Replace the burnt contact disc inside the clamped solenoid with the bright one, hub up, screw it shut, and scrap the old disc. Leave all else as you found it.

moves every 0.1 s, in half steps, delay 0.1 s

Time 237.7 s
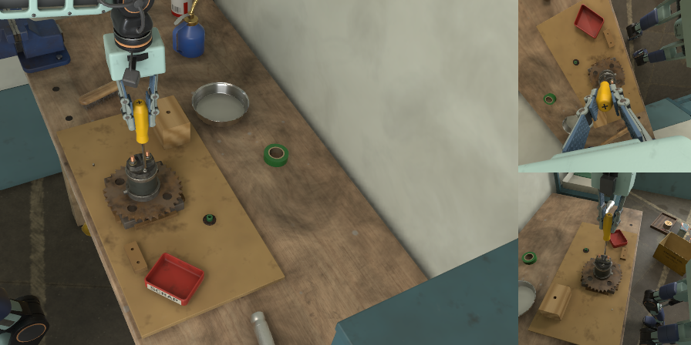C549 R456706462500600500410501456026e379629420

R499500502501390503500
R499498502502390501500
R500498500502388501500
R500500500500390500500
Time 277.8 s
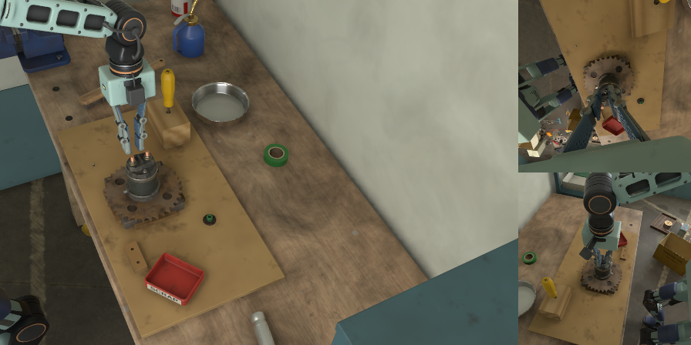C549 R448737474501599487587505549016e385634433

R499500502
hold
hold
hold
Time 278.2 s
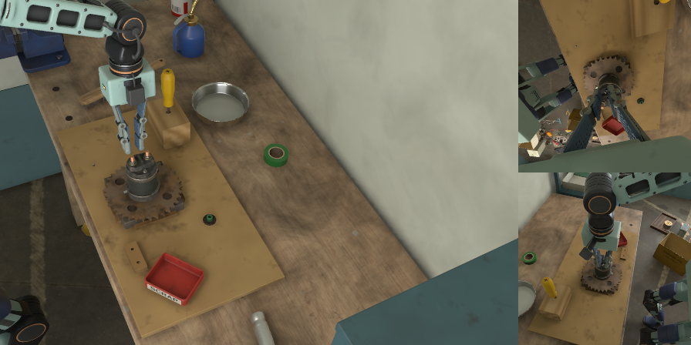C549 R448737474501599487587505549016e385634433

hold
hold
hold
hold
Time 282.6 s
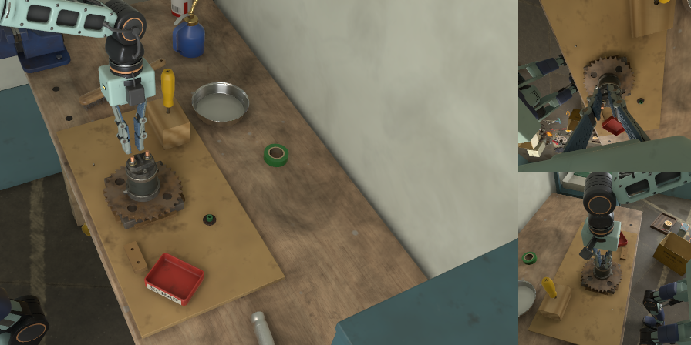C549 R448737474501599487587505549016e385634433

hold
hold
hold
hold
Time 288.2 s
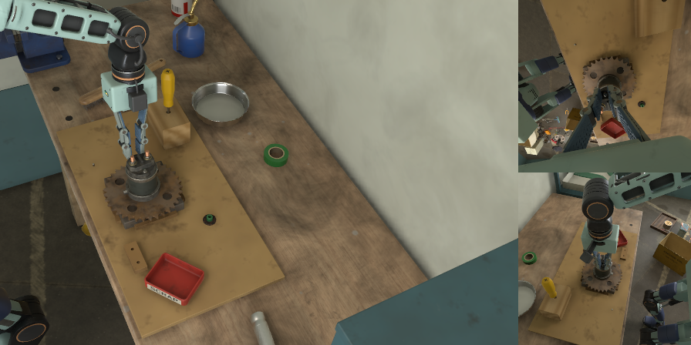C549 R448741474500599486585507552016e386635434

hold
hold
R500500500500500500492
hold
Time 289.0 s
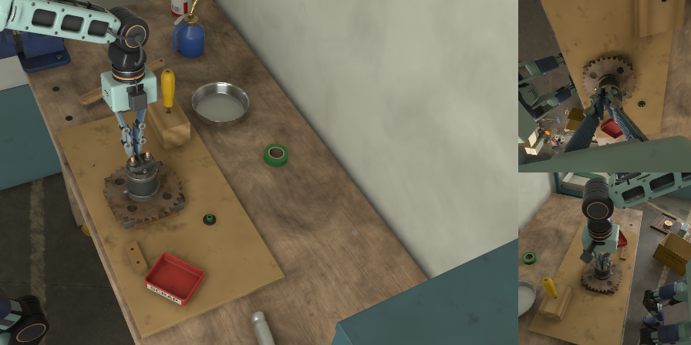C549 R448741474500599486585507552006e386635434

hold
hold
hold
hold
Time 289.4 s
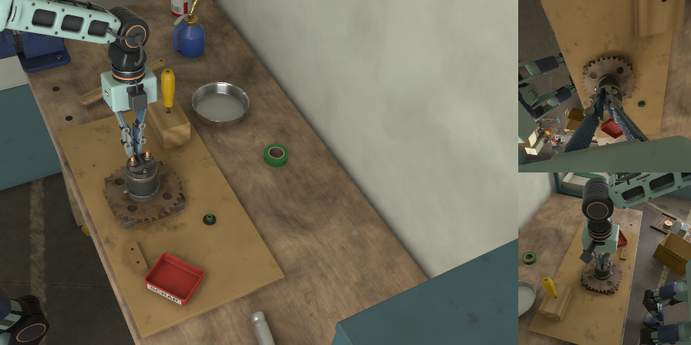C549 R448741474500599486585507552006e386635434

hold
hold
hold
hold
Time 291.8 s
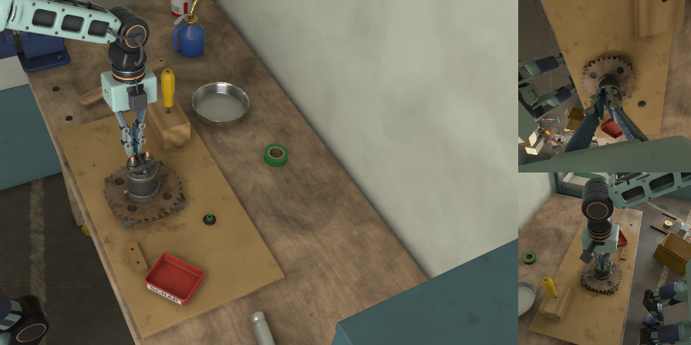C549 R448741474500599486585507552006e386635434

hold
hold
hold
R500502500500500500510
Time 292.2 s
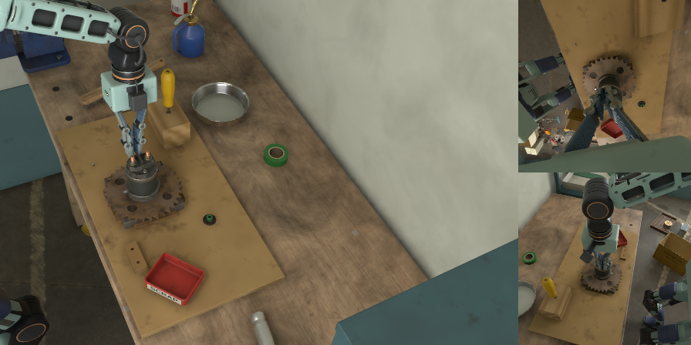C549 R448741474500599486585507552006e386635434

hold
hold
R500502500
hold
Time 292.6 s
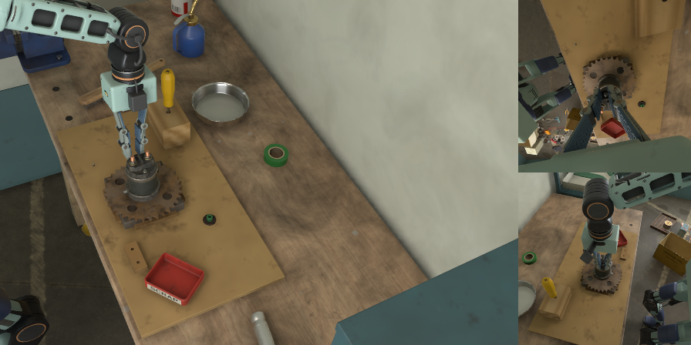C549 R448741474500599486585507552016e386635434

hold
hold
hold
hold
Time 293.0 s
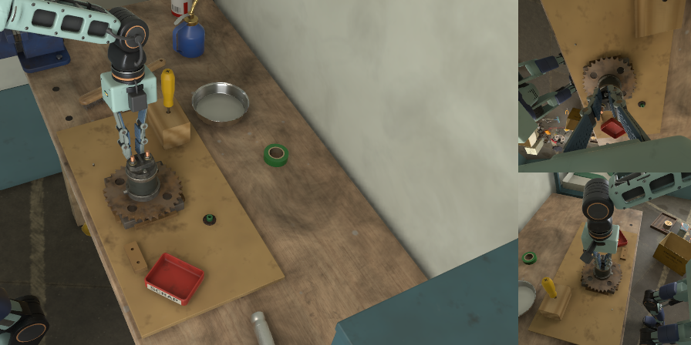C549 R448741474500599486585507552016e386635434

hold
hold
hold
hold
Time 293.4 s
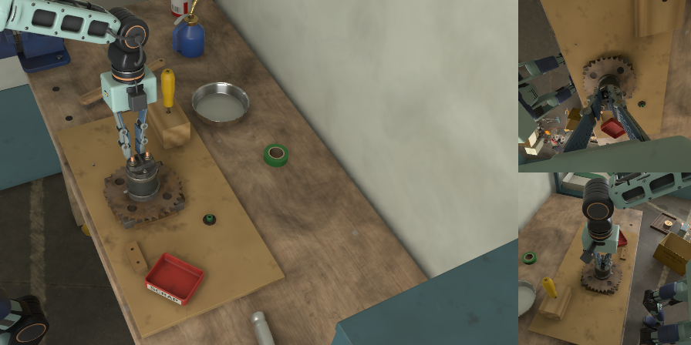C549 R448741474500599486585507552016e386635434

hold
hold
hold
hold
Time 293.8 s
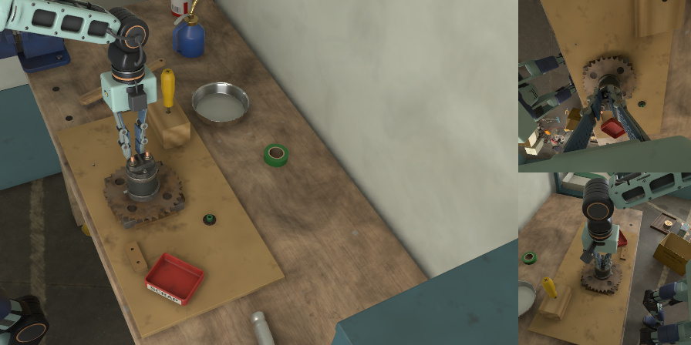C549 R448741474500599486585507552016e386635434

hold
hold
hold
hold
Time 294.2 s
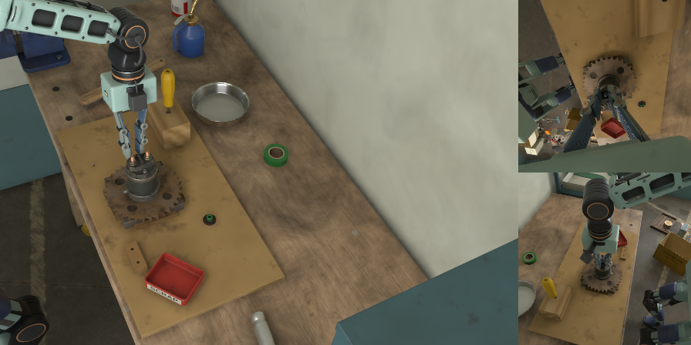C549 R448741474500599486585507552016e386635434

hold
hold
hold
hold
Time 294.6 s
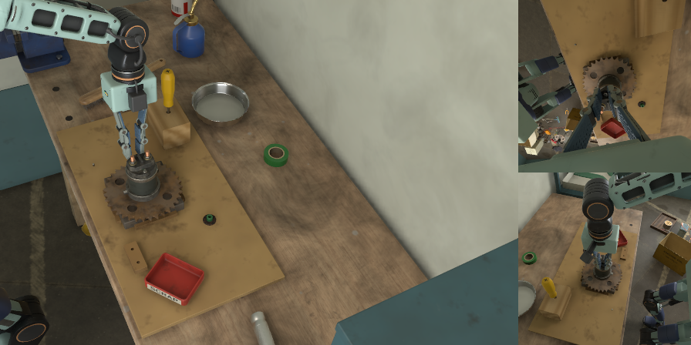C549 R448741474500599486585507552016e386635434

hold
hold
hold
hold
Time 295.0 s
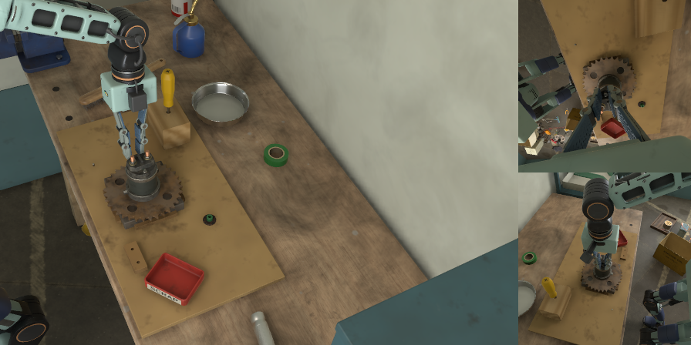C549 R448741474500599486585507552016e386635434

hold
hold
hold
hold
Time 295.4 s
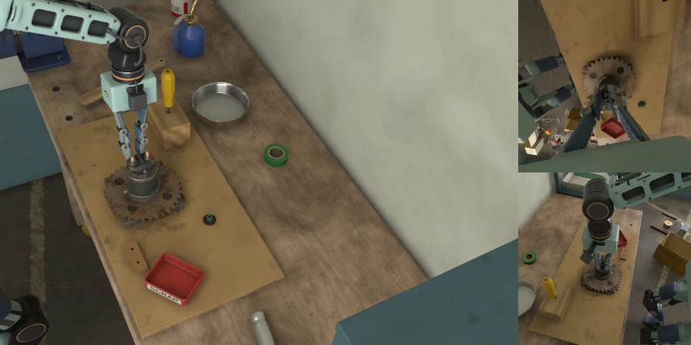C549 R448741474500599486585507552016e386635434

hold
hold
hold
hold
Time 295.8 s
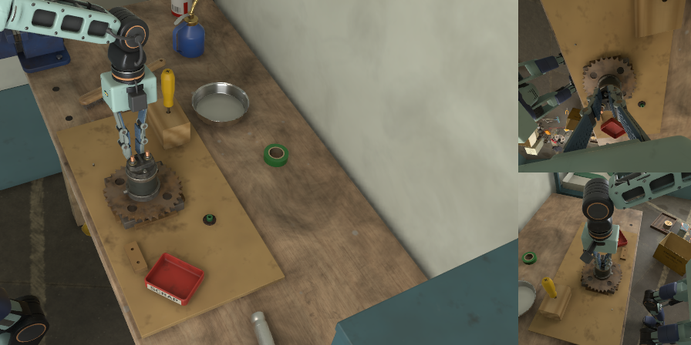C549 R448741474500599486585507552016e386635434

R501500498506500500500
R501500498512502498500
R501498498512504498500
R500500500512502498500
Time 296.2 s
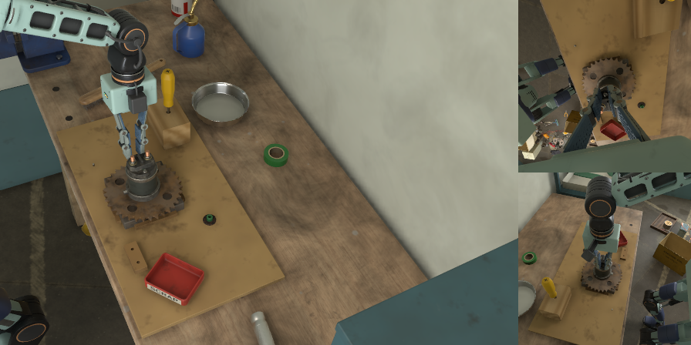C549 R448741474501600490586504552016e386634432

hold
R501500498
hold
hold
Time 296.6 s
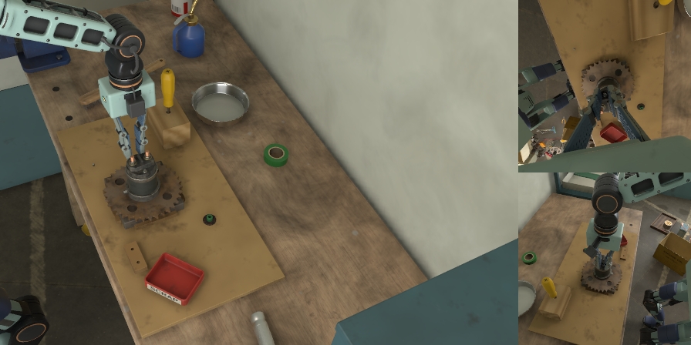C549 R448741473501600496586501551016e385633430

hold
hold
R500500500
hold
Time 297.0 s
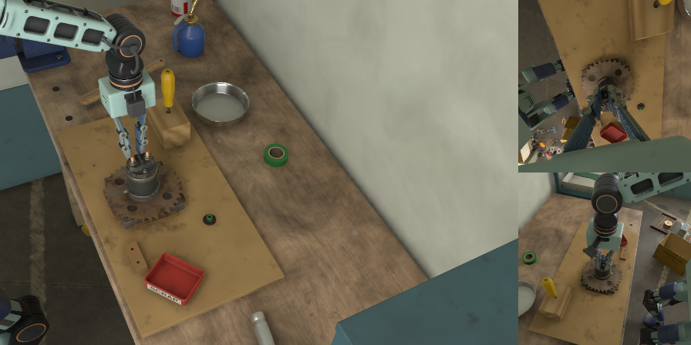C549 R449741473501600495586501551016e385633430

R500502500
hold
R500504500
hold
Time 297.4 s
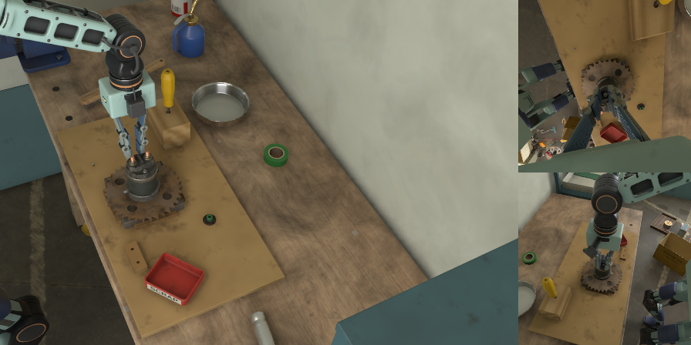C549 R449742473501600495586501551016e385633430

R500504500
R500504500
R500500500
hold
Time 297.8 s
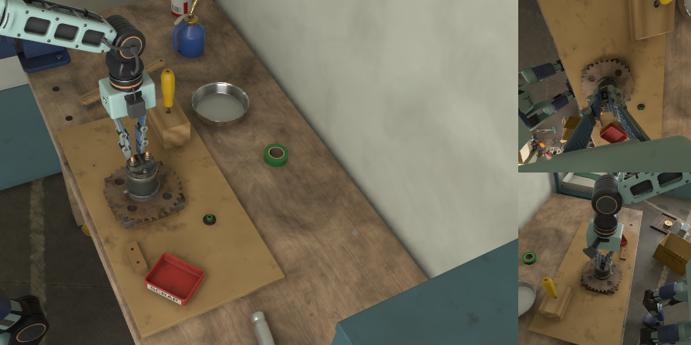C549 R449742473502600495586501551016e385633430

hold
hold
hold
hold
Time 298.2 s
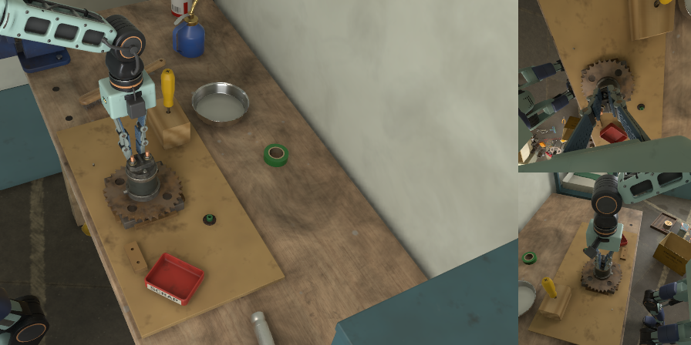C549 R449742473501600495586501551016e385633430

hold
hold
hold
hold
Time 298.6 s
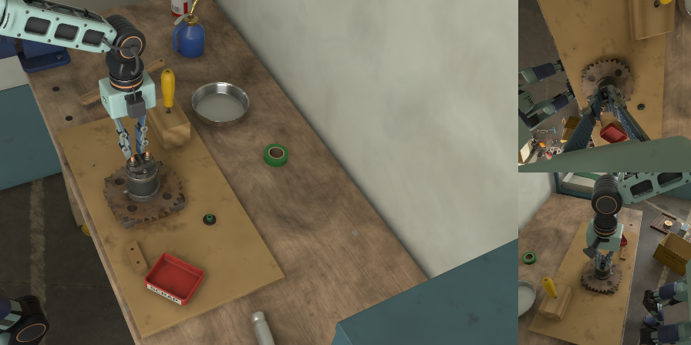C549 R449742473501600495586501551016e385633430

hold
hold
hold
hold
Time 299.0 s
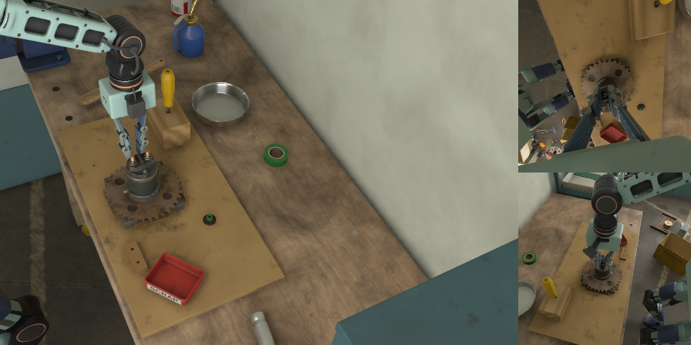C549 R449742473501600495586501551016e385633430

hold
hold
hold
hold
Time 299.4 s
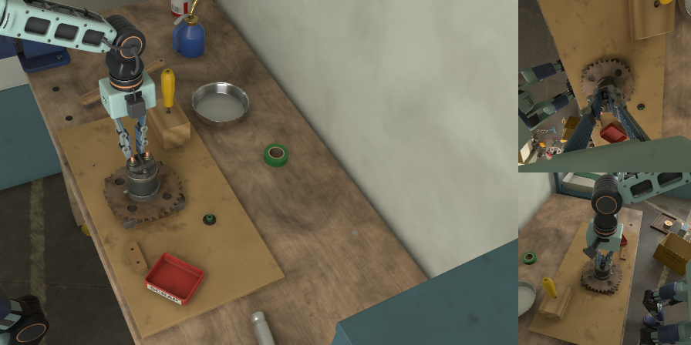C549 R449742473501600495586501551016e385633430

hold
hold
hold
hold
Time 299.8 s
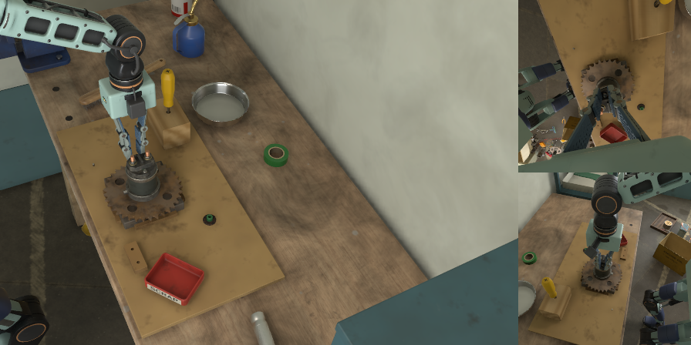C549 R449742473501600495586501551016e385633430

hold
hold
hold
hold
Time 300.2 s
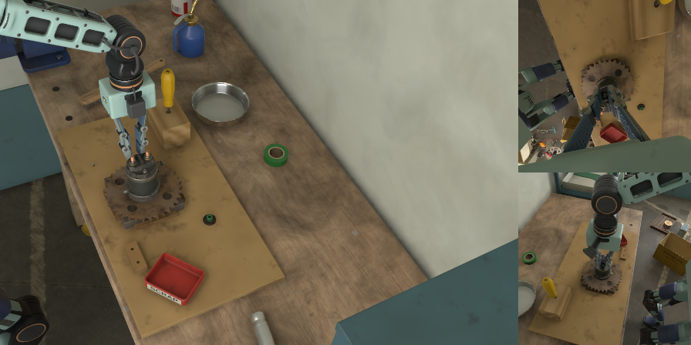C549 R449742473501600495586501551016e385633430

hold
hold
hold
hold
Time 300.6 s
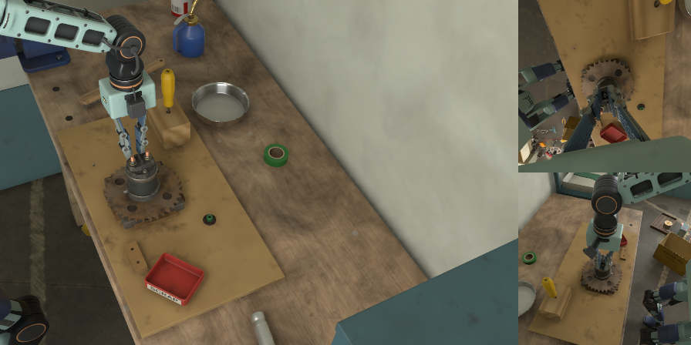C549 R449742473501600495586501551016e385633430

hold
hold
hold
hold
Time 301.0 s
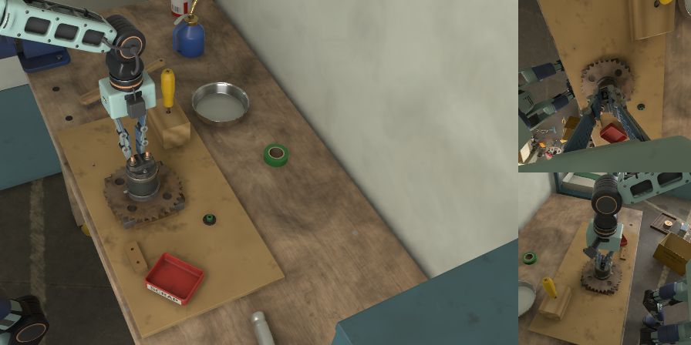C549 R449742473501600495586501551016e385633430

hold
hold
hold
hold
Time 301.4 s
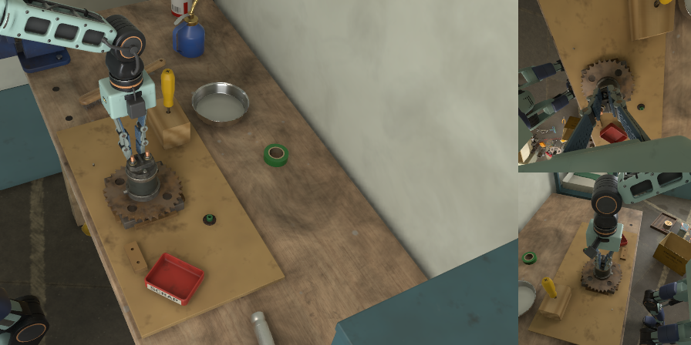C549 R449742473501600495586501551016e385633430

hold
R500500500500500500491
hold
hold
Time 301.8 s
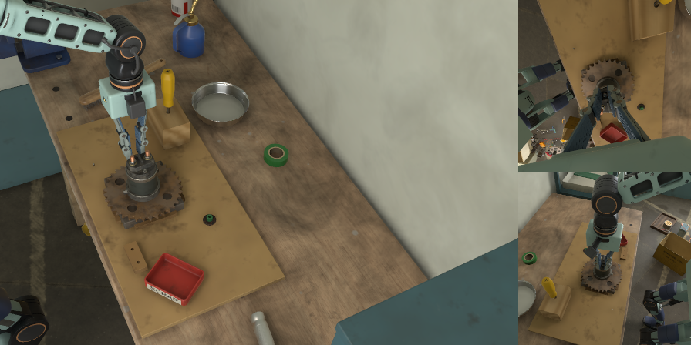C549 R449742473501600495586501551014e385633430

hold
hold
hold
R500500500
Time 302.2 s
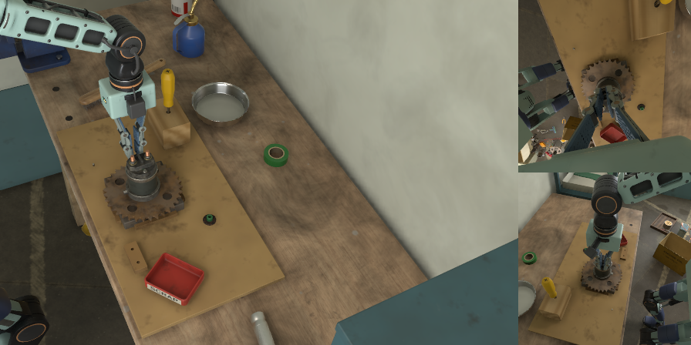C549 R449742473501600495586501551009e385633430

hold
hold
hold
hold
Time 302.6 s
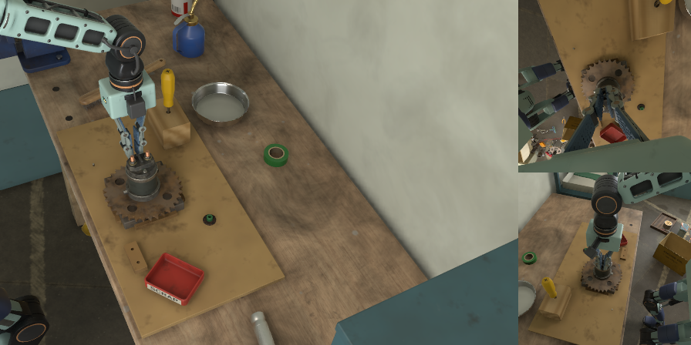C549 R449742473501600495586501551009e385633430

hold
hold
R500498500
R500496500
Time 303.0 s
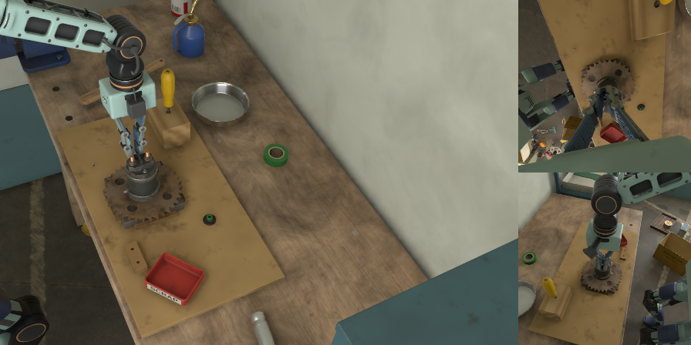C549 R449742474501600495586501551009e385633430

R499494502
R499494502
R499494502
R499494502
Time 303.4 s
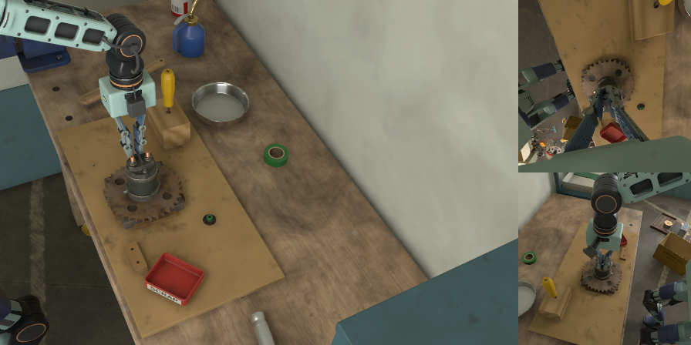C549 R449741474501600495586501551009e385633430

R501494503
hold
R500496500
hold
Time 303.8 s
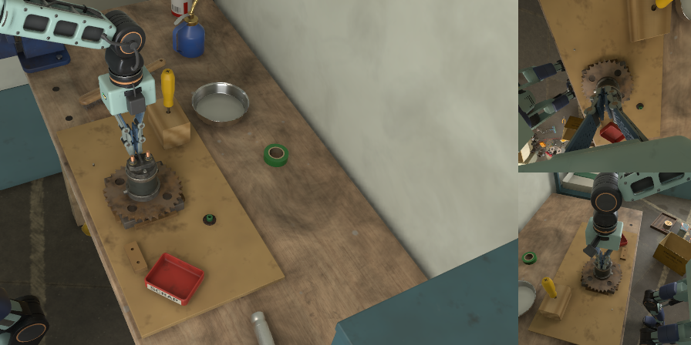C549 R449740474502600495586501551004e385633430

hold
hold
hold
hold
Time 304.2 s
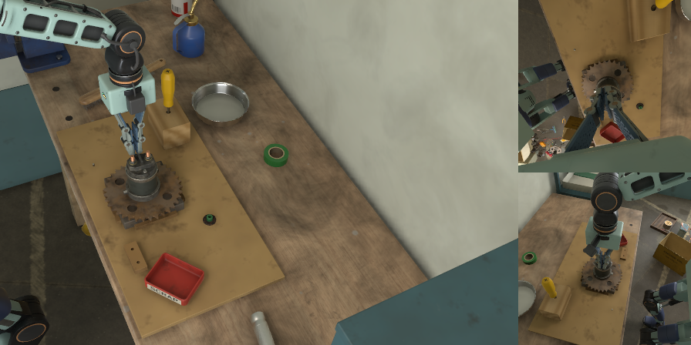C549 R449740474501600495586501551004e384633430

hold
hold
hold
hold
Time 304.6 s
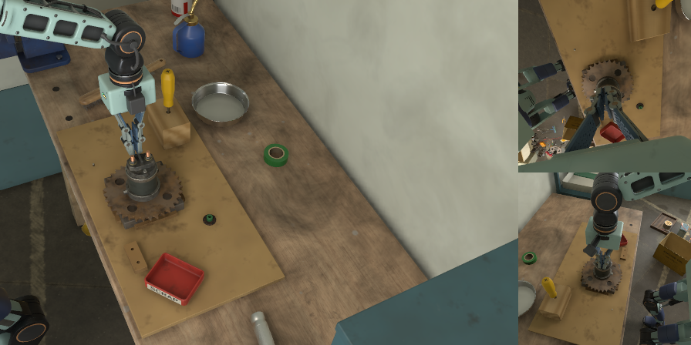C549 R449740474501600495586501551004e384633430

hold
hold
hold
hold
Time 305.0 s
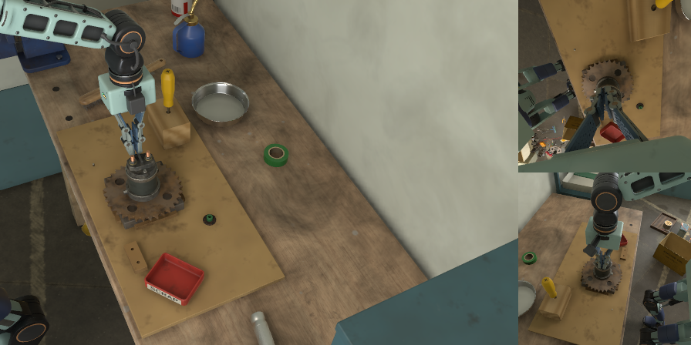C549 R449740474501600495586501551004e384633430

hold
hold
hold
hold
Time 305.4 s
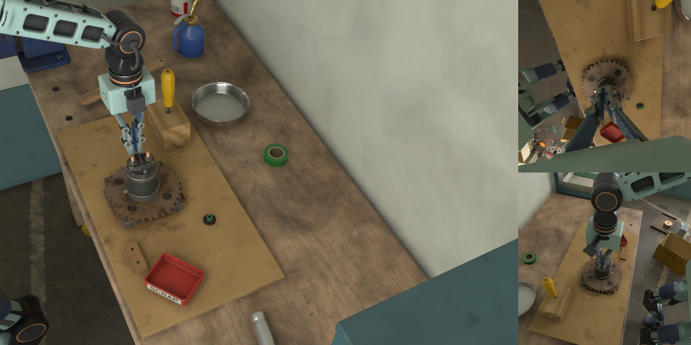C549 R449740474501600495586501551004e384633430

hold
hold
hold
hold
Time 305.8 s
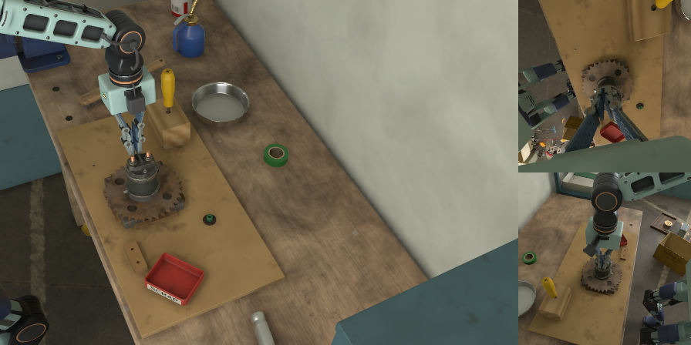C549 R449740474501600495586501551004e384633430

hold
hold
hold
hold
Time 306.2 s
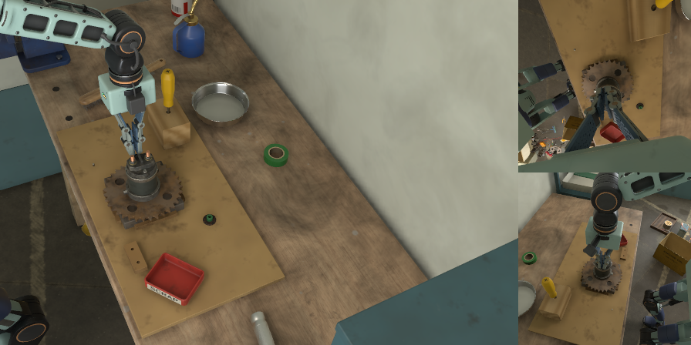C549 R449740474501600495586501551004e384633430

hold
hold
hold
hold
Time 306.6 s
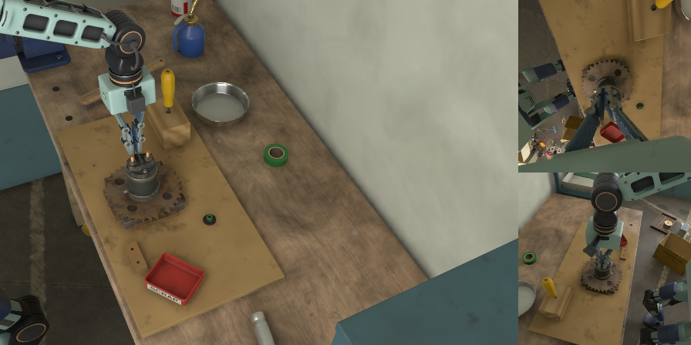C549 R449740474501600495586501551004e384633430

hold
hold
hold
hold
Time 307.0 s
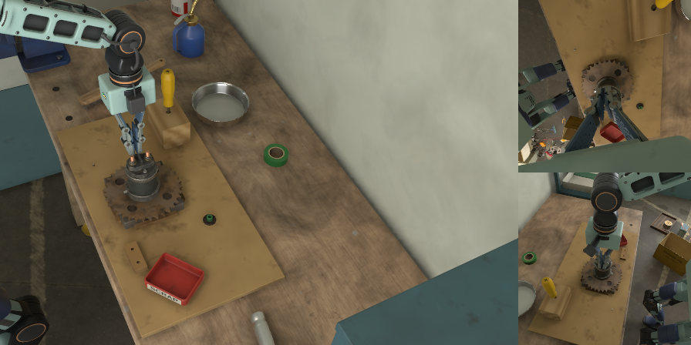C549 R449740474501600495586501551004e384633430

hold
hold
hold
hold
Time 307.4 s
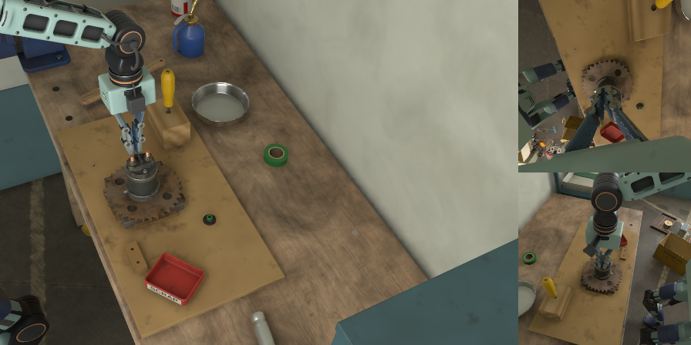C549 R449740474501600495586501551004e384633430

R500500500500500500513
hold
hold
hold
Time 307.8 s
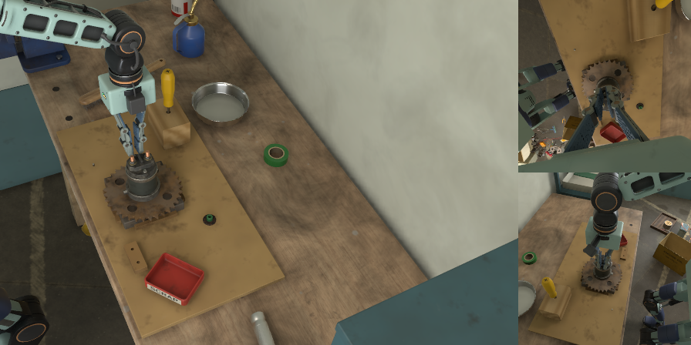C549 R449740474501600495586501551015e384633430

hold
hold
hold
R502504501499504502500
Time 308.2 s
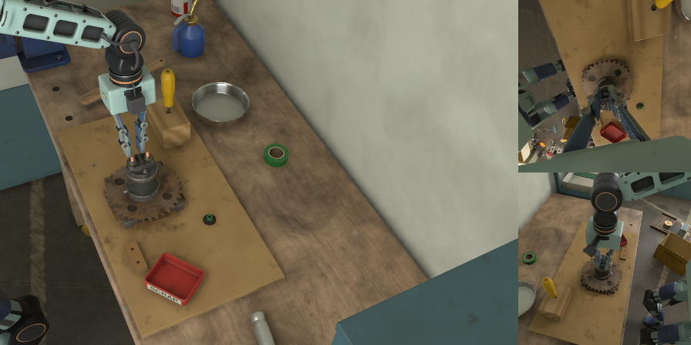C549 R449740474501600495586501551017e384633430

R503506499499506502500
R503506499497508501500
R503506499497508501500
R502506501499506504500
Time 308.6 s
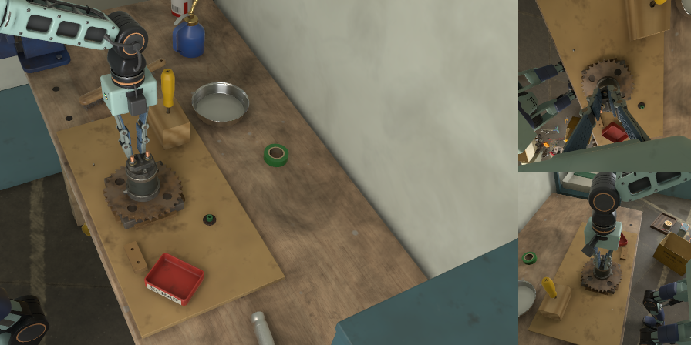C549 R449741474500600494588502547017e385633431

R503504499499506502500
hold
R500502500
hold
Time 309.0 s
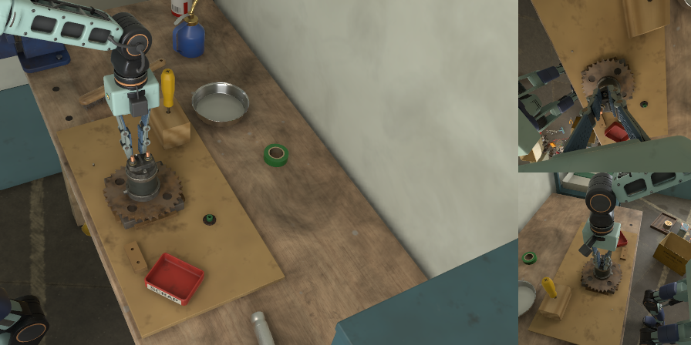C549 R449741474499600494590504544017e386634432

hold
hold
hold
hold
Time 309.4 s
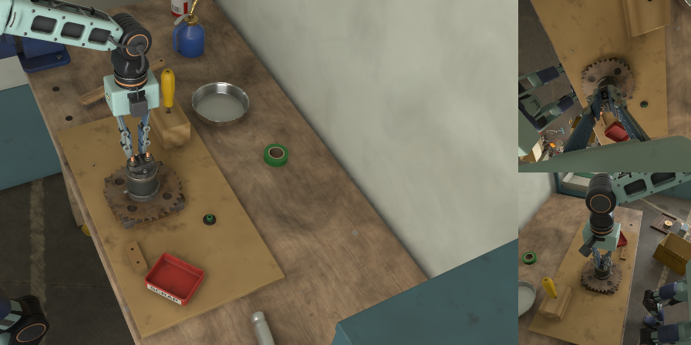C549 R449742474499600494590504544017e387634432

hold
hold
hold
hold
